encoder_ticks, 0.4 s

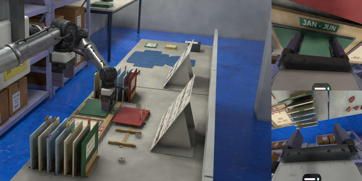R joints 106 60 -82 119 108 -105 62, 420 -279 412, 0 0 -100, 0 -100 0, 94. L joints 66 73 -96 111 72 -66 -136, 403 409 53, 1 0 -100, 2 -100 0, 86. Torso joints 369. Base. Camera 922 -1574 862, -17 93 -33, 98 20 6
3252,2725,1118,3397,3277,852,2754,94,2796,2879,959,3312,2863,1300,496,86,369,0,0,2048

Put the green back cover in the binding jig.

3253,2725,1119,3396,3278,851,2754,94,2790,2878,955,3314,2856,1306,502,94,369,0,0,2048
